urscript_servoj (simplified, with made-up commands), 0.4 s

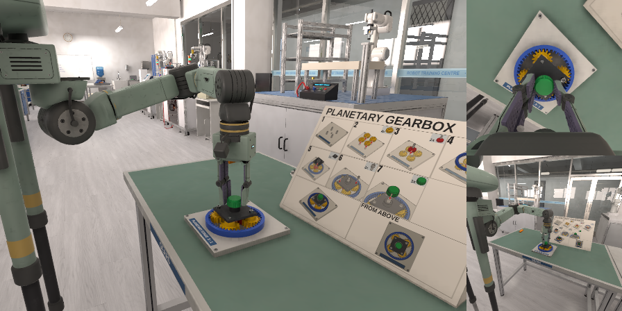R joints -15 105 86 115 75 88 41, 541 -307 79, 0 0 -100, 63 -78 0, 34. Torso joints 618. Base. Camera 232 -858 354, 47 84 -27, 87 -49 0
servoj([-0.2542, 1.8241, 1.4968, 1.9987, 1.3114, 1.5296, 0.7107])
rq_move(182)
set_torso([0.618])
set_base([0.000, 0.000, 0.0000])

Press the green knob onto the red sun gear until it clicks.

servoj([-0.2497, 1.8054, 1.5278, 2.0040, 1.3378, 1.5097, 0.7072])
rq_move(200)
set_torso([0.617])
